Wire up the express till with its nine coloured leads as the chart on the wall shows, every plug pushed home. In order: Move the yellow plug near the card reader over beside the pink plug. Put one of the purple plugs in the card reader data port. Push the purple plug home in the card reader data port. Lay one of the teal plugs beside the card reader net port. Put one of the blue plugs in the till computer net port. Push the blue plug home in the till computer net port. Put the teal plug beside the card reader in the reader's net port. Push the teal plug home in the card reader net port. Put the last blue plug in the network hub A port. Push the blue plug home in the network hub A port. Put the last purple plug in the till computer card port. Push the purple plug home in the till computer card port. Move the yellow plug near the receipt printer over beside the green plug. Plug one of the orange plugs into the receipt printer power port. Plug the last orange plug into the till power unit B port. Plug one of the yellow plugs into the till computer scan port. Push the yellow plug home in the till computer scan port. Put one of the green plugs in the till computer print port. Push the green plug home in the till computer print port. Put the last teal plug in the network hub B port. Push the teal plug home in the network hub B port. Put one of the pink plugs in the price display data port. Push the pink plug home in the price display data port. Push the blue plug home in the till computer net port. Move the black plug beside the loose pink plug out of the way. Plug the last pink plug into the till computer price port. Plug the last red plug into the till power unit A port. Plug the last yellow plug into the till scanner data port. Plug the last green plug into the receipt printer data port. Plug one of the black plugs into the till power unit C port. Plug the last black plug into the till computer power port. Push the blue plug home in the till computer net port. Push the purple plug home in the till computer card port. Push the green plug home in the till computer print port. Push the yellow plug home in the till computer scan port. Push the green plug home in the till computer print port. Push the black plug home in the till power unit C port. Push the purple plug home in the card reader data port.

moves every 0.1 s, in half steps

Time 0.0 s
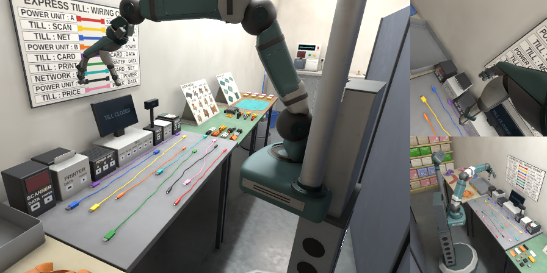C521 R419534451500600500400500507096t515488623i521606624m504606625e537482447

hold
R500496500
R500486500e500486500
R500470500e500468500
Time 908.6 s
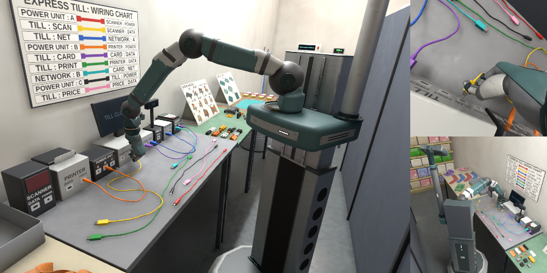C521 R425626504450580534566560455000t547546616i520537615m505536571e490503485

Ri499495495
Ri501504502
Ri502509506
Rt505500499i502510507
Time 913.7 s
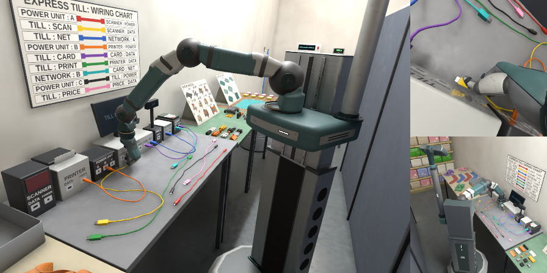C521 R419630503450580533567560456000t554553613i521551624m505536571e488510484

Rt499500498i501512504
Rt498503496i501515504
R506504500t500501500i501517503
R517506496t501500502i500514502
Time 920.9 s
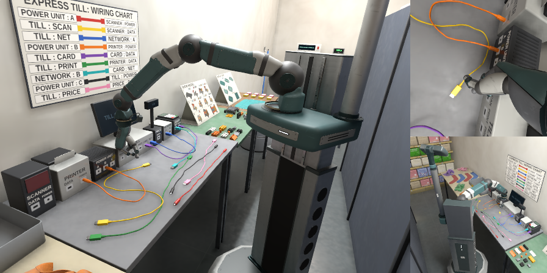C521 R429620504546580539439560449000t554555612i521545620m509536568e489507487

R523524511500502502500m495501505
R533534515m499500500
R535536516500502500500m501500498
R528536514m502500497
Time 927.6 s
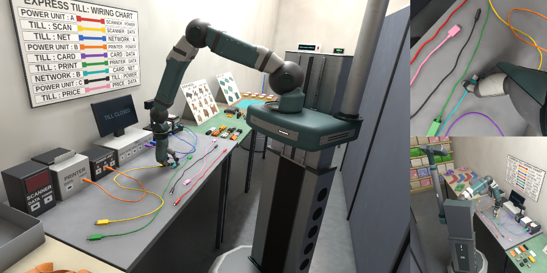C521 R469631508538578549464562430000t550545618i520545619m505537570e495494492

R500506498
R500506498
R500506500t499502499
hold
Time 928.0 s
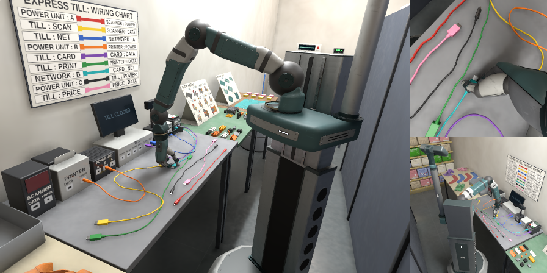C521 R469633507538578549464562430000t550545618i520545619m505537570e494495492

Rt498502500
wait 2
R500502500t504502498i500499500
Rt503502498
hold
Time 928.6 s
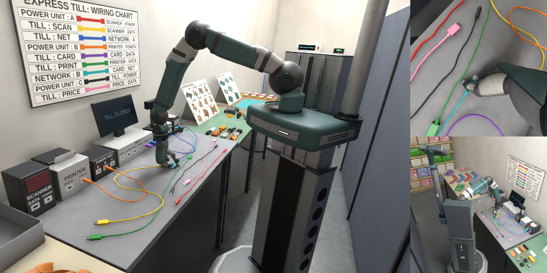C521 R469633508538578549464562430000t553547616i520544619m505537570e494496492

Rt502501499
Rt503501499i500501500
Rt503501499
hold
Rt502500499
hold
Rt501500499
hold
Rt501500500
R500498500t507501496
R500486500
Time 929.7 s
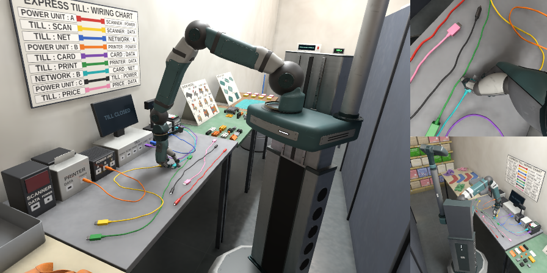C521 R469633508538578549464562430000t559548613i520545619m505537570e494495492

R500474500t506501497
R498470500500502500500
R492470500500506502500
R478476501502518501500
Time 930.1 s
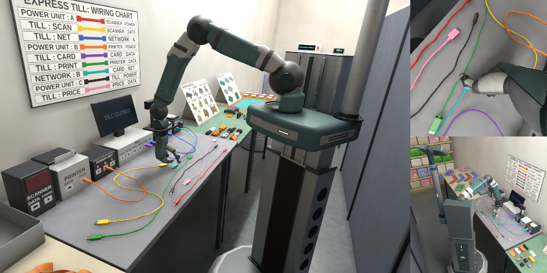C521 R468627508538578549462562431000t565549610i520545619m505537570e496491492

R464482503503528503500
R454486505503536505500
R448484505503542505500
R446482505503544505500
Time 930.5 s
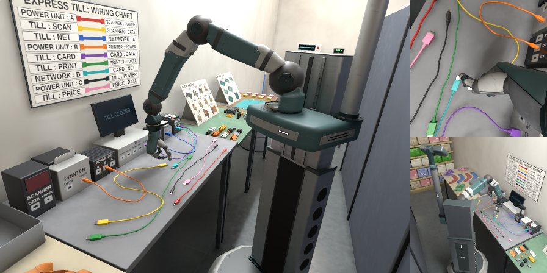C521 R459623508548578540444562445000t565549610i520545619m505537570e496492492

R448482505503542505500
R454484505503538505500
R460486506501532506500
R478492503501518504500
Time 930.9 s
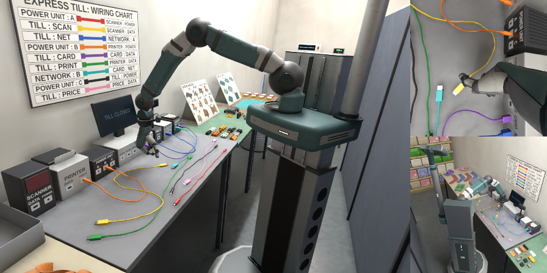C521 R449620509554580527429561464000t565549610i520545619m505537570e495494492

R492498502500506502500
hold
hold
Rt492503502
Rt489504503
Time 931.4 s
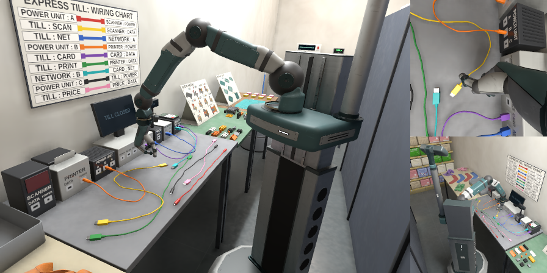C521 R448620509555580525427560467000t565549610i520545619m505537570e495494492

hold
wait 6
Rt499502499
Rt500502499
hold
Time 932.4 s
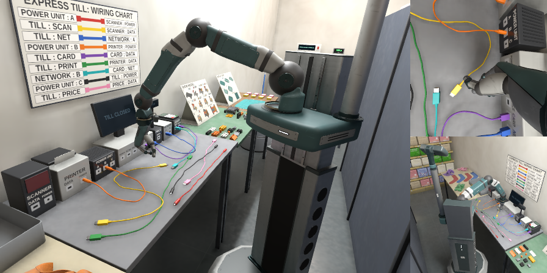C521 R448620509554580525427560466000t553554612i520545619m505537570e495494492

hold
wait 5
R513512501500502500500
R528526503500504500500
R536534505500504500500
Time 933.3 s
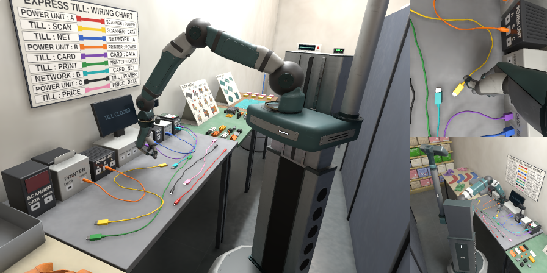C521 R451622509555580525427560468000t554555612i520545619m505537570e495494493

R536536505500504500500
R530538505
R519536503500502500500
R511530501
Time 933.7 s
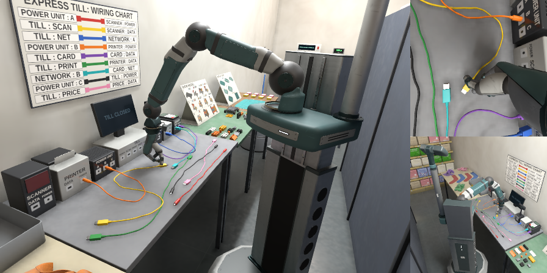C521 R457630510555580523426560469000t554555612i520545619m505537570e495497495

R504522499
R500512500
hold
R500502500t499501498
Rt499498498
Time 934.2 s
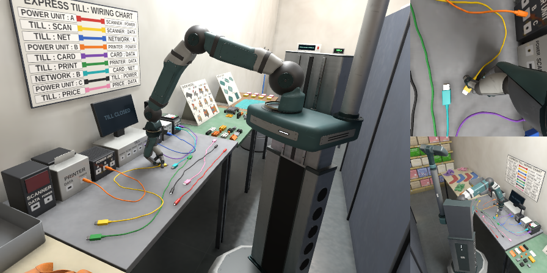C521 R458633510555580523426560469000t554554612i520545619m505537570e494499495

Rt500496501
R501502498
R503502495t500499500
Rt499503499
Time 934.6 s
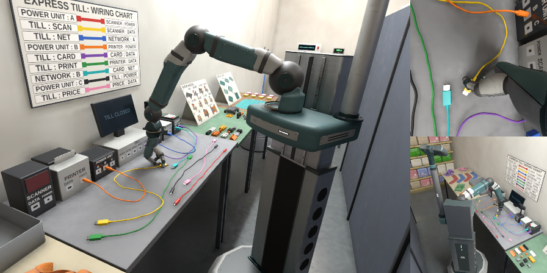C521 R458633510555580523426560469000t554550613i520545619m505537570e494499495

Rt499505499
Rt499507497i501501501
hold
Rt499506498
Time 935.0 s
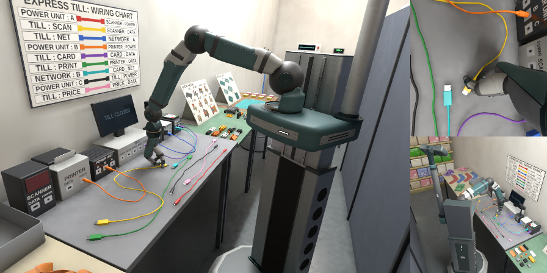C521 R458633510555580523426560469000t554554611i521545620m505537570e494499495

Ri499500500
Rt499503499
Rt500499500
Rt500496501
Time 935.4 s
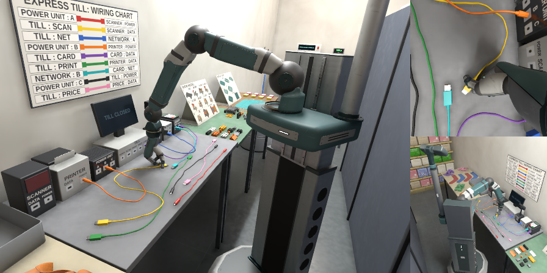C521 R458633510556580523426560469000t554554611i520545620m505537570e494499495

Rt495489507
Rt495486508
Rt496486507
Rt500490504i501501500
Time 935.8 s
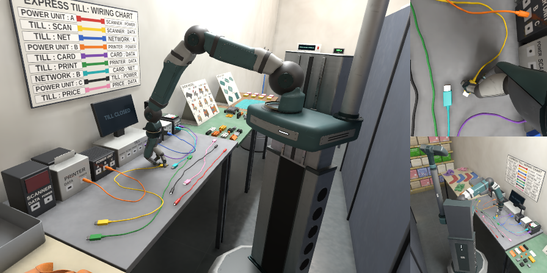C521 R458633510555580523426560469000t551541618i520544619m505537570e494499495

Rt502495501i501502500
Rt502502500i501503501
Rt500507498
Rt498507498i500503502
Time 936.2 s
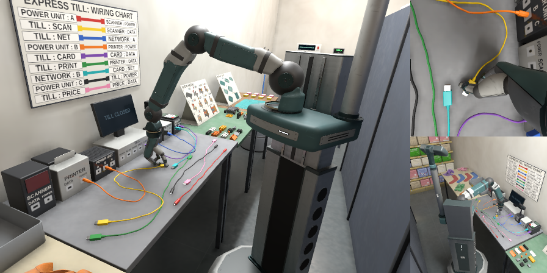C521 R458633510555580523426560469000t552539619i521545619m505537570e494499495

Rt497504500
Rt498505500i500502502
Rt499505499
Rt499505499
Rt500504499
R500500500t500504499
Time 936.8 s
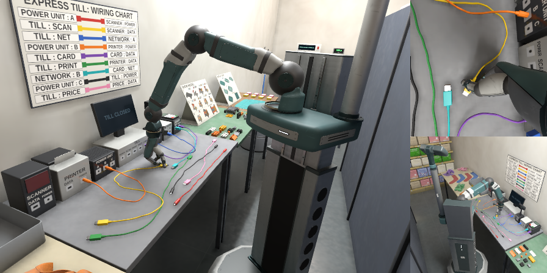C521 R458633510555580523426560469000t552546618i520545620m505537570e494499495

R500496500i500503500
R500488500t499501500
R500480500t499498501
R500478500t499496501i500499499
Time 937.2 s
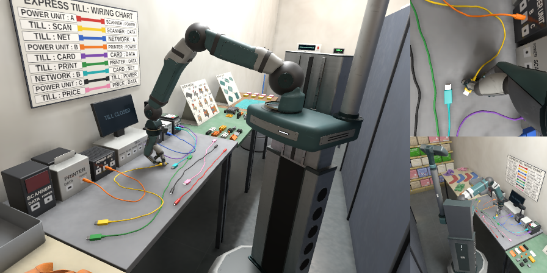C521 R458630510555580523426560469000t552547618i520548620m505537570e494497495

R500486500
hold
Rt504500498i500498500
Rt503500499i500497500
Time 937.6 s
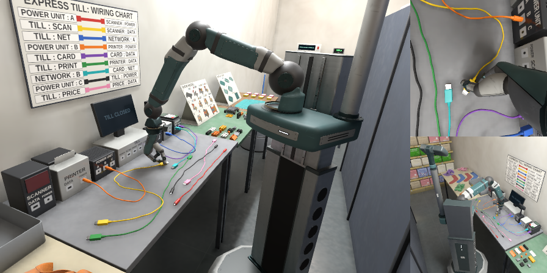C521 R458629510555580523426560469000t552544618i520546619m505537570e495496495

Rt502502498
Rt494505500i500499500
Rt491506500i500501500
Rt491506500
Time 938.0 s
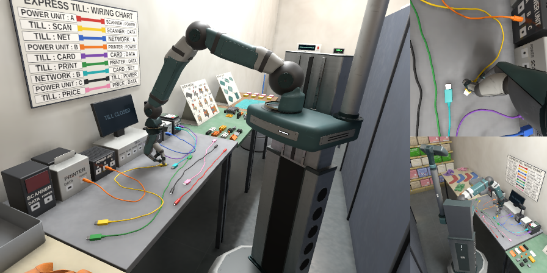C521 R458629510555580523426560469000t548549617i520544619m505537570e495496495

Rt494504500
Rt496503499
hold
Rt499501500
Rt499500500
Rt501502499
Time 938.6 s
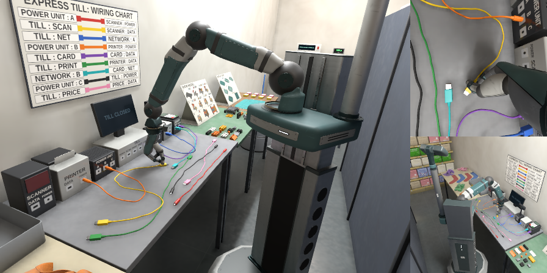C521 R458629510555580523426560469000t542552617i520545619m505537570e495496495

Rt508502496
Rt508502497
Rt508501497
Rt505501498
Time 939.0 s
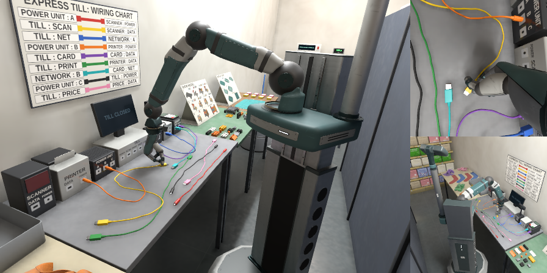C521 R458629510555580523426560469000t551554613i520545619m505537570e495496495

hold
hold
Rt501500500
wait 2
R499506502
R499512504
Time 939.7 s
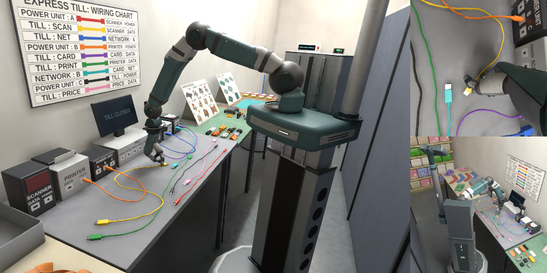C521 R458629510555580523426560469000t554555612i520545619m505537570e495496495

R499518504
R500520502
R500514500
Ri501507504
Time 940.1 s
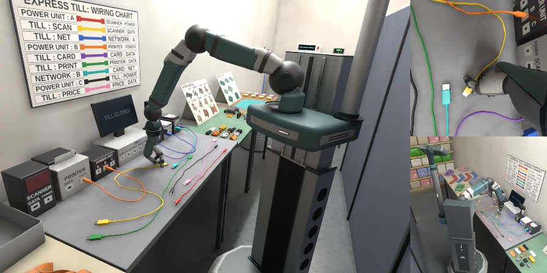C521 R457632510555580523426560469000t554555612i520541617m505537570e494499495

R502506500i501512506
Rt499500499i501508504
Rt500498500i500504501
R503504497t500495502i500502501
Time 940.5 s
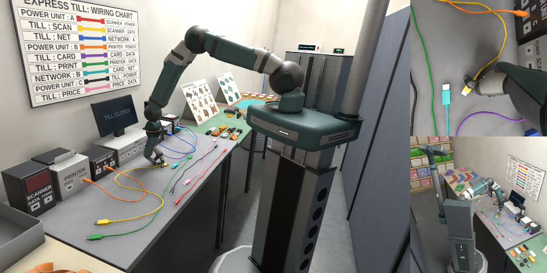C521 R458633510555580523426560469000t554555612i521547621m505537570e494499495

Rt501495501i500501500
R503504497t500498501i500499500
Rt500502499i500499500
Rt499504499i500499500
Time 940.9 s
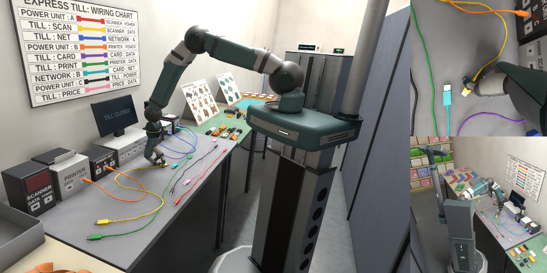C521 R458633510555580523426560469000t554550613i520545619m505537570e494499495

hold
Rt499504499i500501501
Rt493498504i500501500
Rt493494505
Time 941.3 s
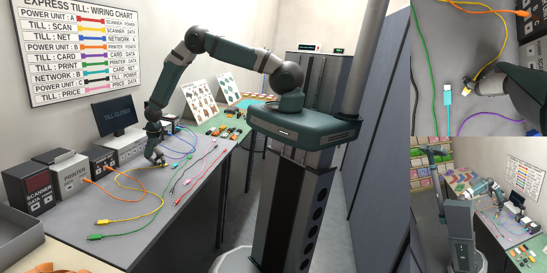C521 R458633510556580523426560469000t554551613i520545620m505537570e494499495

Rt493491506
R500502500500500500500t496492504
Rt497493503
Rt497497502i501501501
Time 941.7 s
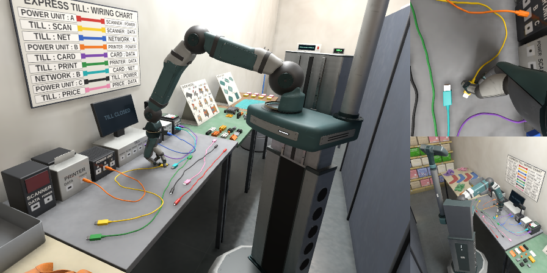C521 R458633510556580523426560469000t550543618i520545619m505537570e494500495

Rt496501500i501502501
Rt496506499
Rt495506499i500503502
hold
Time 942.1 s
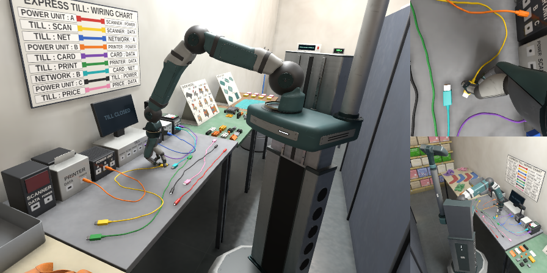C521 R458633510556580523426560469000t549543618i521545619m505537570e494499495

hold
Rt498504499i500500499
Rt503504498
hold
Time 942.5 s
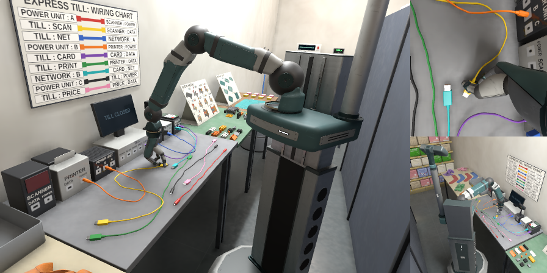C521 R458633510556580523426560469000t550544617i520545619m505537570e494499495

hold
Rt503503497i500501501
Rt503503498i500500501
Rt502504498i500499501
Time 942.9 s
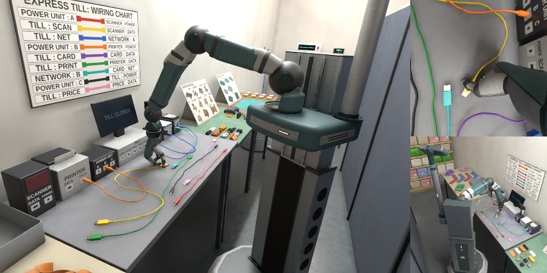C521 R458633510556580523426560469000t554548614i520545619m505537570e494500495

hold
Rt500502499i499501501
hold
Ri500501500
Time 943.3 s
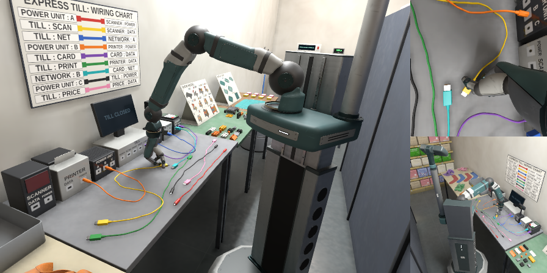C521 R458633510556580523426560469000t555550614i520544620m505537570e494500495

Ri501502500
Ri501503501
Ri501503501
Rt511502494
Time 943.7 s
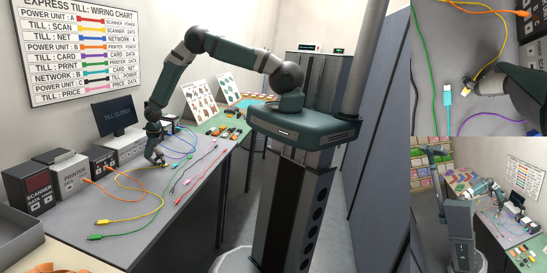C521 R458633510556580523426560469000t555550613i521545619m505537570e494499495

R500498500i501504501
R502496500t506501497
Rt499500501i500503501
Rt496499502i499501501
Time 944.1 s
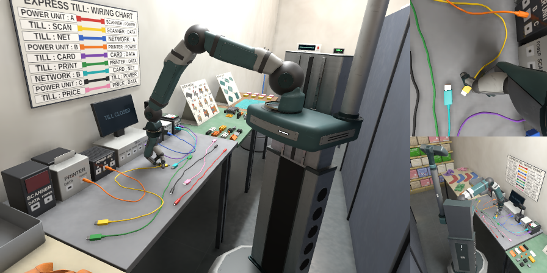C521 R458633510556580523426560469000t563552609i521547620m505537570e494499495

Ri498498500
Ri498496500
Rt492504502i499496499
Ri501498499
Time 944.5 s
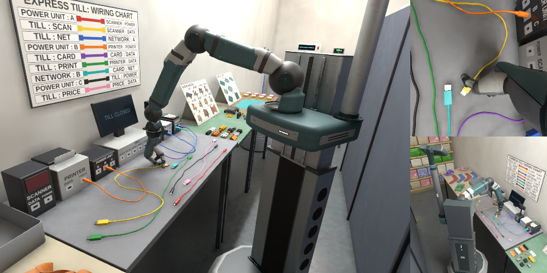C521 R458633510556580523426560469000t560552611i519544620m505537570e494499495

Ri502500500
Ri501501500
Ri500501500
Rt499500499i500502500
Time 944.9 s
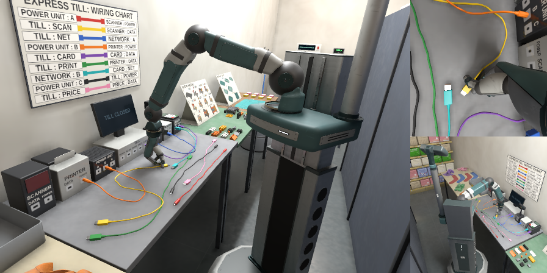C521 R458633510556580523426560469000t554555612i520544619m505537570e494499495

Rt500497499i500503500
Rt501493500
Rt501491500
Rt500500499i500500501
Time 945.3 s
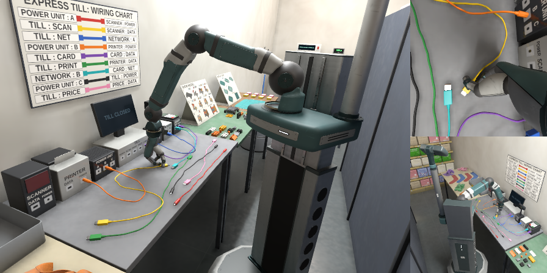C521 R458633510556580523426560469000t554550612i520547619m505537570e494499495

Rt499504500i500499500
Rt499506501i500498500
Rt499504501
hold
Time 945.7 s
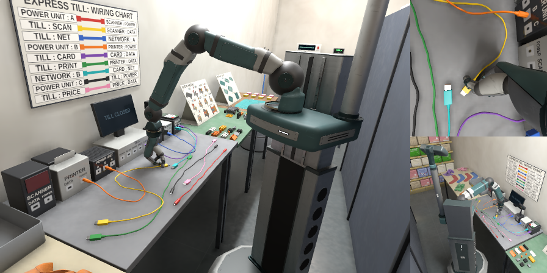C521 R458633510556580523426560469000t554553612i520546620m505537570e494499495

hold
R500502500t500498501
R500506500t500495501i500499499
hold
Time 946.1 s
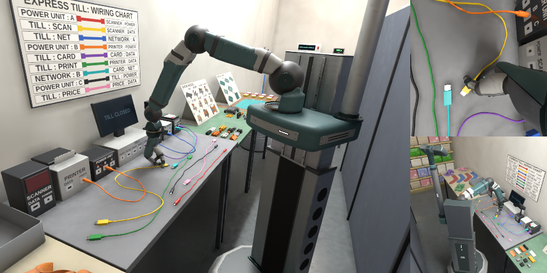C521 R458633510555580523426560469000t554553612i520545620m505537570e494499495

Rt500495502
Rt500498501i500500501
Rt500501499i500501501
R500500500t499504499i500502502
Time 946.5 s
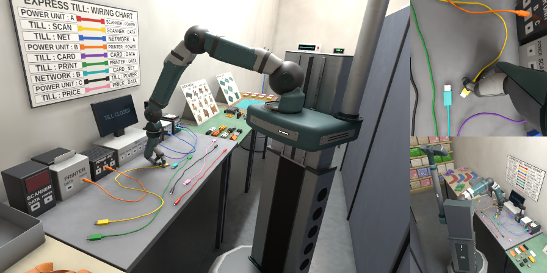C521 R458633510556580523426560469000t554549614i520544619m505537570e494500495

Rt492505501i501503502
Rt491508500i501504502
Rt492508499i501504501
Rt494507499
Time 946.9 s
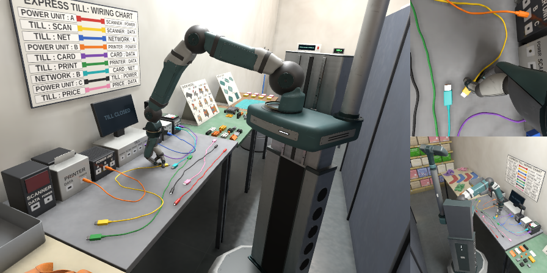C521 R458633510556580523426560469000t550551614i521546620m505537570e494499495

Rt496506499
Rt497504500i500501500
Rt497501501i499500500
Rt497497502i499498499
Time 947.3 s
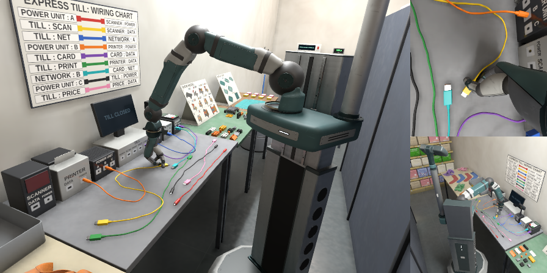C521 R458633510556580523426560469000t551552615i521547620m505537570e494499495

Rt497495503i499497499
Ri500496499
Rt496495503
hold
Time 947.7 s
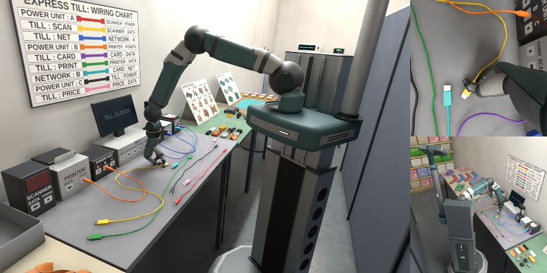C521 R458633510556580523426560469000t550547616i520543619m505537570e494499495

Ri500501501
Rt496500501i501505502
R500498500t496502500i501504501
R500488500t496505500
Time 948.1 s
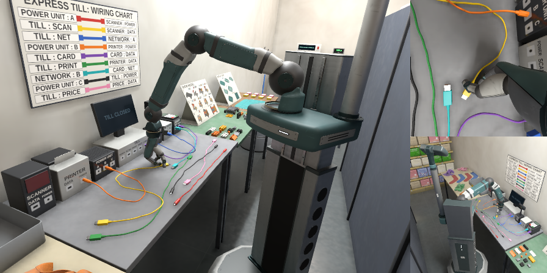C521 R458633510556580523426560469000t550546617i521545620m505537570e494499495

R502480500500498500500t496507499i501503501
R506480499500492498500
R509486496500484498500
R515492494499474496500
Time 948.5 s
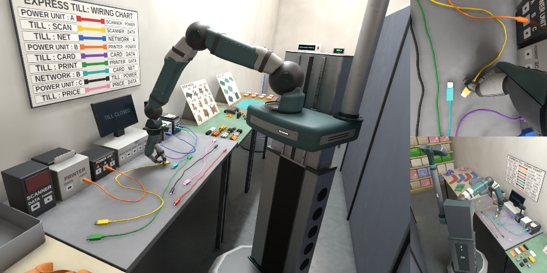C521 R459630510555580525428561466000t550551615i521547620m505537570e495496494

R521496493499466494500
R525500492497462495500
R525502492497462495500
R525500492497462495500
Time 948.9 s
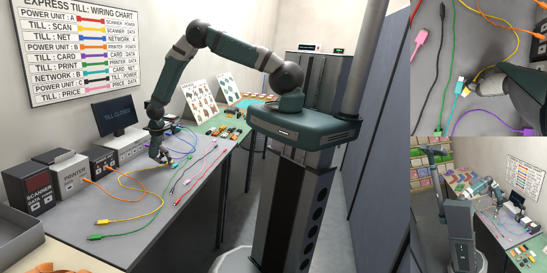C521 R464629508549578539443562446000t550551615i521548620m505537570e495494493

R525500492497462495500
R523500492497464497500
R519502493497470497500
R511508495497482497500
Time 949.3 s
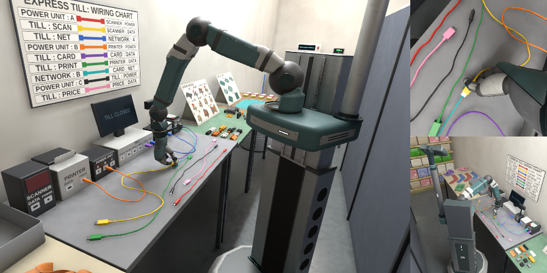C521 R468629507539578549461562432000t550551615i521548620m505537570e495493492

R505512497
R502508500500498500500
hold
hold
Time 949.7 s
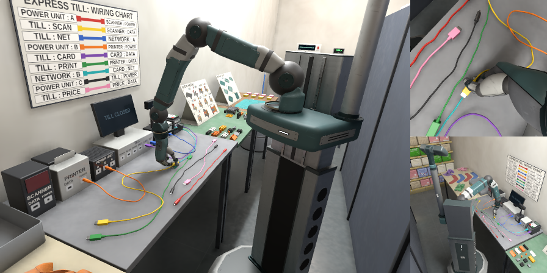C521 R469630507538578550464562430000t550551615i521545619m505537570e495494492

R500508502t496497502i499500500
R500510502
R500512500
R500512500t496498502i501501501
